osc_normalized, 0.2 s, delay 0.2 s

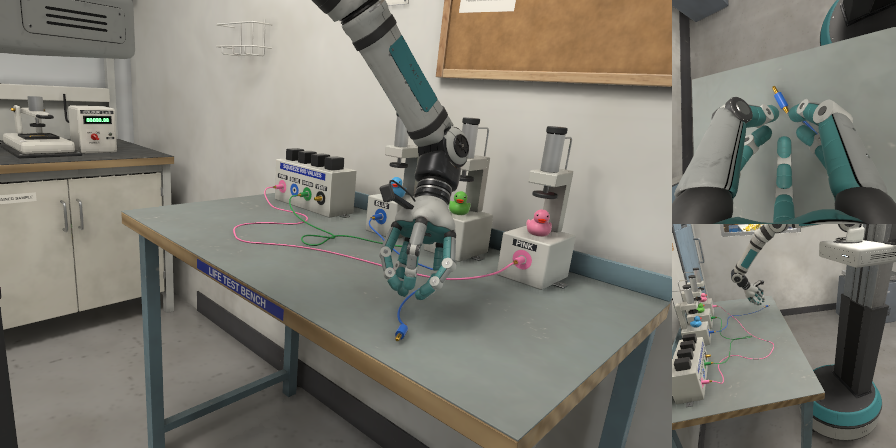R 432 -421 64, -58 -16 -80, 76 23 -60, 31, tips 0 -23 146, 21 -7 146, 14 19 147, -13 19 147, -22 -7 146. Base. Camera -229 -748 358, 78 57 -27, 60 -79 7

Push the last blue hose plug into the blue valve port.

[-0.075, -0.023, -0.069, -0.013, 0.002, 0.000, 0.61, 0.000, 0.000, 0.000, 0.000, 0.000, 0.000, 0.000, 0.000, 0.000, 0.000, 0.000, 0.000, 0.000, 0.000, 0.000, 0.000, 0.000, 0.000]
